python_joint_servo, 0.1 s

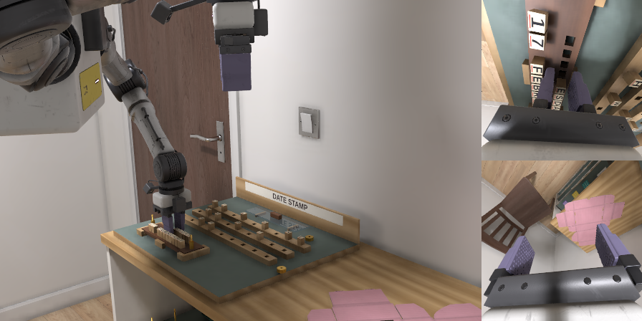R joints 139 75 -120 126 -70 98 -131, 365 -367 1401, 0 0 -100, 0 100 0, 94. L joints 9 69 -72 116 33 -54 6, 205 362 899, 0 0 -100, 83 55 0, 24. Torso joints 662. Base. Camera 332 -1241 1513, 4 96 -26, 100 -5 -4
right.servo_j([2.426, 1.315, -2.098, 2.201, -1.230, 1.702, -2.288])
right.gripper.move(0.094)
left.servo_j([0.166, 1.212, -1.259, 2.033, 0.579, -0.944, 0.099])
left.gripper.move(0.024)
torso.move(0.662)
base.move(0.000, 0.000, 0.000)

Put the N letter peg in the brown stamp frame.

right.servo_j([2.427, 1.315, -2.098, 2.200, -1.230, 1.703, -2.290])
left.servo_j([0.194, 1.235, -1.243, 2.080, 0.619, -0.984, 0.089])
